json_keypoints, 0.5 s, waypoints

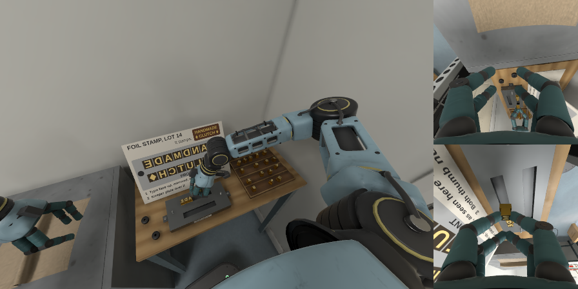R 400 -98 937, 11 37 -92, -95 32 1, 8, tips 19 -12 130, 19 12 131, -19 5 128, -19 -5 128. L 420 264 1018, -8 -28 -96, 96 -27 0, 33, tips 19 25 131, 19 -24 131, -19 -24 131, -19 24 131. Base. Head -28 45. Camera 125 -38 1457, 62 -34 -71, -48 -88 0
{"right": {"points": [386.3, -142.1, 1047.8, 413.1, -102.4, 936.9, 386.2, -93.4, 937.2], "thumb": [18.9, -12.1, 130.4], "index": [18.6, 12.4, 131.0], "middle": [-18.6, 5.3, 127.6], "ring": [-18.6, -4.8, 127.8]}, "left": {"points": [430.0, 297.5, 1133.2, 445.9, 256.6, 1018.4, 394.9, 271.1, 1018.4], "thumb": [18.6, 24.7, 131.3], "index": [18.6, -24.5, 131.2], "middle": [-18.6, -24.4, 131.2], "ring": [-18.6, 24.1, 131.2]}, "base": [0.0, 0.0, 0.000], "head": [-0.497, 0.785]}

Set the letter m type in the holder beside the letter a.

{"right": {"points": [398.5, -129.3, 1024.5, 414.0, -74.0, 918.6, 394.1, -72.0, 918.7], "thumb": [18.9, 8.4, 119.7], "index": [18.6, -20.6, 111.0], "middle": [-18.6, -16.6, 113.7], "ring": [-18.6, 17.0, 113.9]}, "left": {"points": [430.3, 297.9, 1133.1, 446.1, 256.8, 1018.4, 395.2, 271.3, 1018.4], "thumb": [18.6, 24.1, 130.9], "index": [18.6, -24.0, 131.5], "middle": [-18.6, -24.0, 131.5], "ring": [-18.6, 24.1, 131.4]}}
